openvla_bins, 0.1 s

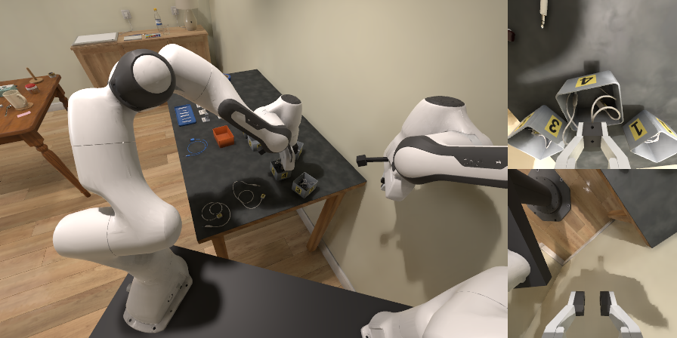R 411 44 663, 0 68 73, 36 -68 64, 17. L 122 -38 900, 0 68 73, -12 -72 68, 1. Camera 714, 0 -68 -73

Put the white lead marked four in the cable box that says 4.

128 128 128 128 128 128 54 128 131 131 127 101 99 0
